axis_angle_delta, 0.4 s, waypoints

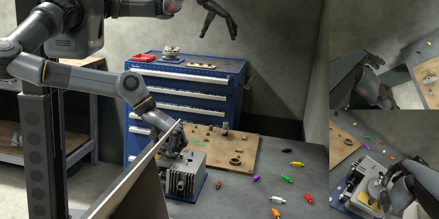R 470 -508 88, 4 1 -100, 96 -26 4, 3, tips 18 33 107, 25 59 108, 6 45 64, -14 43 57. L 605 -13 363, 0 0 -100, -100 0 0, 96, tips 17 13 122, 29 -106 123, 6 -107 125, -18 -107 121. Base. Camera 524 -1417 522, -7 95 -32, 99 9 4

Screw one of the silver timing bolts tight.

right position: 0.2 0.0 0.1; rotation: 0.00 -0.03 1.00 25.2; gripper: 0.3; thumb: 0.0 0.0 0.0; index: 0.0 0.1 0.0; middle: 0.0 -0.1 0.9; ring: 0.0 -0.3 0.8
left position: 0.1 0.0 0.0
base: 0.0 0.0 0.0
